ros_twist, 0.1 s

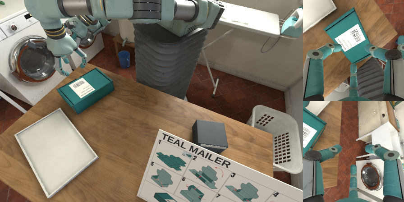R 573 -182 1019, 82 -13 -56, 2 -97 25, 61, tips 0 -39 146, 33 19 147, -33 19 147. L 602 -18 1024, 1 -11 -99, 7 -99 11, 61, tips 0 38 147, 33 -19 147, -34 -19 147. Base. Camera 693 550 1466, -42 -41 -81, -74 67 5

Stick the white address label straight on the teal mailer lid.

right_twist: {linear: {x: 0.000, y: 0.000, z: 0.000}, angular: {x: 0.00, y: 0.00, z: 0.00}}
right_gripper: {position: 0.061}
right_thumb: {thumb_x: 0.000, thumb_y: 0.000, thumb_z: 0.000}
right_index: {index_x: 0.000, index_y: 0.000, index_z: 0.000}
right_middle: {middle_x: 0.000, middle_y: 0.000, middle_z: 0.000}
left_twist: {linear: {x: 0.000, y: 0.000, z: 0.000}, angular: {x: 0.00, y: 0.00, z: 0.00}}
left_gripper: {position: 0.061}
left_thumb: {thumb_x: 0.000, thumb_y: 0.000, thumb_z: 0.000}
left_index: {index_x: 0.000, index_y: 0.000, index_z: 0.000}
left_middle: {middle_x: 0.000, middle_y: 0.000, middle_z: 0.000}
cmd_vel: {linear: {x: 0.000, y: 0.000}, angular: {z: 0.00}}
